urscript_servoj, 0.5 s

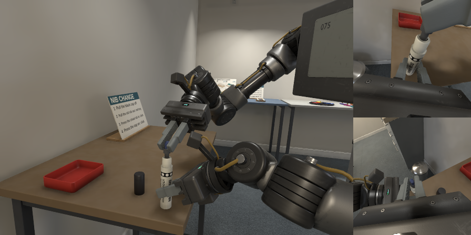R joints 44 8 -43 100 -56 -47 -113, 579 80 151, 51 66 -56, 79 -61 0, 14. L joints 14 15 -22 105 -35 -42 -146, 578 81 44, 69 -53 -49, -61 -80 0, 24. Torso joints 741. Base. Camera 610 534 300, -11 -98 -19, -99 10 3
servoj([0.7680, 0.1448, -0.7588, 1.7461, -0.9747, -0.8172, -1.9639]) # right
rq_move(222) # right
servoj([0.2491, 0.2634, -0.3773, 1.8387, -0.6192, -0.7382, -2.5465]) # left
rq_move(198) # left
set_torso([0.741])
set_base([0.000, 0.000, 0.0000])

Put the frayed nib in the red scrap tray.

servoj([0.8163, 0.1574, -0.7414, 1.6760, -0.9312, -0.8393, -1.9543]) # right
rq_move(254) # right
servoj([0.2494, 0.2633, -0.3779, 1.8372, -0.6184, -0.7378, -2.5479]) # left
rq_move(255) # left
set_base([0.000, 0.000, 0.0002])
